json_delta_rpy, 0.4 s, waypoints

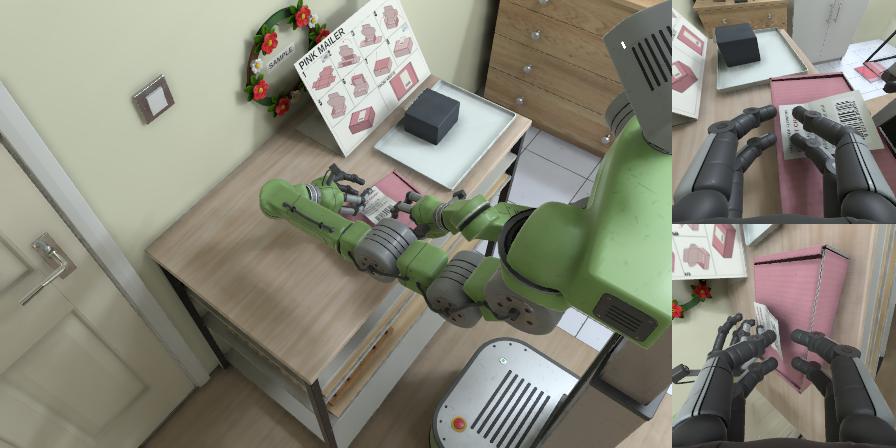R 442 11 134, 72 -10 -69, -69 5 -72, 16, tips 18 -16 147, 18 16 146, -18 16 147, -18 -16 147. L 585 0 105, -26 -80 -53, -95 32 -2, 16, tips 18 16 147, 18 -16 147, -18 -16 146, -18 16 147. Base. Camera -10 673 1265, 41 -40 -82, -77 -64 -8

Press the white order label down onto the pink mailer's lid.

{"right": {"position": {"x": 1.4, "y": 0.0, "z": -0.7}, "rotation": {"roll": 0.0, "pitch": 0.1, "yaw": 0.0}, "thumb": {"thumb_x": 0.0, "thumb_y": 0.1, "thumb_z": 0.0}, "index": {"index_x": 0.0, "index_y": 0.1, "index_z": 0.0}, "middle": {"middle_x": 0.0, "middle_y": -0.7, "middle_z": -0.5}, "ring": {"ring_x": 0.0, "ring_y": 0.3, "ring_z": 0.1}}, "left": {"position": {"x": -0.7, "y": 5.3, "z": 7.6}, "rotation": {"roll": 0.1, "pitch": -0.2, "yaw": -0.1}, "grip": 0.12, "thumb": {"thumb_x": 0.0, "thumb_y": -0.1, "thumb_z": 0.0}, "index": {"index_x": 0.0, "index_y": 0.2, "index_z": 0.2}, "middle": {"middle_x": 0.0, "middle_y": -0.3, "middle_z": 0.1}, "ring": {"ring_x": 0.0, "ring_y": -5.0, "ring_z": -1.1}}, "base": {"forward": -0.1, "left": 0.1, "turn_left": 0.0}}
